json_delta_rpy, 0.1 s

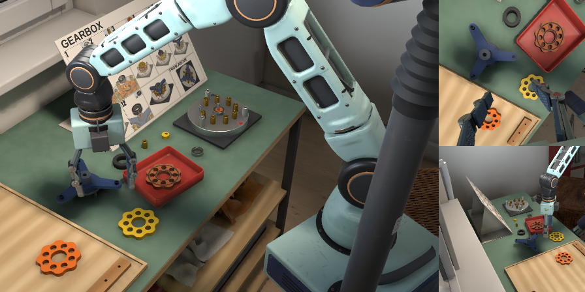R 447 298 100, 0 0 -100, -41 -91 0, 91. Base. Camera -346 660 903, 59 -50 -63, -62 -78 4

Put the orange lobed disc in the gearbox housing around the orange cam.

{"arm": {"position": {"x": -6.6, "y": 20.5, "z": -0.6}, "rotation": {"roll": 0.0, "pitch": 0.0, "yaw": -3.3}}}
